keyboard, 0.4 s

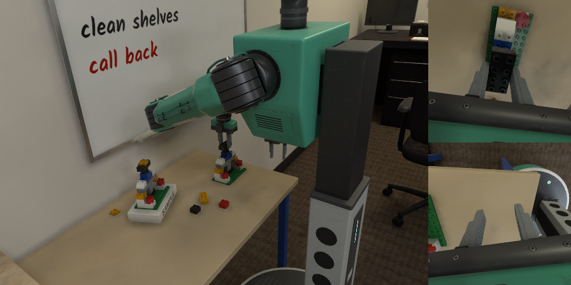R 239 709 1308, 0 100 -2, 92 -1 -39, 44. L 7 661 1354, 0 100 1, 83 1 -55, 31. Base. Camera 817, -3 43 90, 100 6 0

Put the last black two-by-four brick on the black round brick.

L> z13
